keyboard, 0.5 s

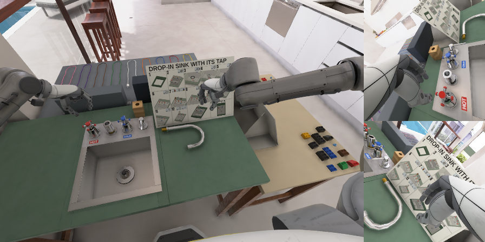R 111 477 490, 1 100 0, -58 1 82, 32, tips 15 26 134, 26 75 136, 7 75 136, -11 43 71. L -427 499 477, 0 100 0, -63 0 -78, 38, tips 14 -23 134, 25 -78 136, 7 -78 135, -11 -43 71. Base. Head -12 50. Camera 1500, 0 77 64, 100 0 0

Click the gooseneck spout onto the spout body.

R> d3 L> d3 r1
